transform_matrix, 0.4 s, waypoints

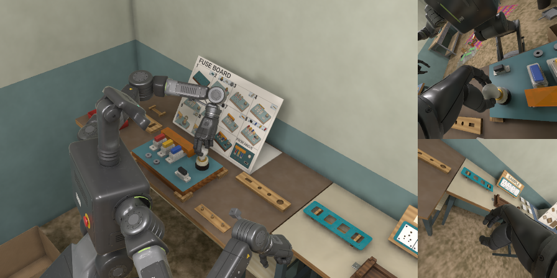R 361 -416 171, 0 0 -100, 100 0 0, 28, tips 15 25 125, 24 68 125, 7 68 125, -10 41 66, -21 39 59. L 445 181 134, 1 -1 -100, 81 59 0, 35, tips 15 -22 124, 23 -72 126, 6 -72 125, -10 -43 56, -22 -42 51. Base. Camera -204 -1044 1272, 38 69 -62, 88 -48 1
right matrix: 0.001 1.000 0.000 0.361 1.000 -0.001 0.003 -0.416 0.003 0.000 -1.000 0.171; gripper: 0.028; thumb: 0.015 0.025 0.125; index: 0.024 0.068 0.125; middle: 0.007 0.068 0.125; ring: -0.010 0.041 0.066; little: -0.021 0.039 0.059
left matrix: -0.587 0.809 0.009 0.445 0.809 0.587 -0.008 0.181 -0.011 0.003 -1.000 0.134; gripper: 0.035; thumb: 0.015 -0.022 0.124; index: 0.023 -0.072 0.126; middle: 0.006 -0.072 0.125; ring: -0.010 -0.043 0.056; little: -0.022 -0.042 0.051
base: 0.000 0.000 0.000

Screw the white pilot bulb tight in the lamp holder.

right matrix: 0.001 1.000 0.000 0.361 1.000 -0.001 0.004 -0.416 0.004 0.000 -1.000 0.171; index: 0.024 0.068 0.126
left matrix: -0.283 0.959 -0.002 0.444 0.959 0.283 -0.004 0.179 -0.004 -0.003 -1.000 0.132; thumb: 0.015 -0.021 0.124; index: 0.024 -0.073 0.126; middle: 0.006 -0.073 0.125; ring: -0.010 -0.043 0.055
base: 0.000 0.000 -0.001
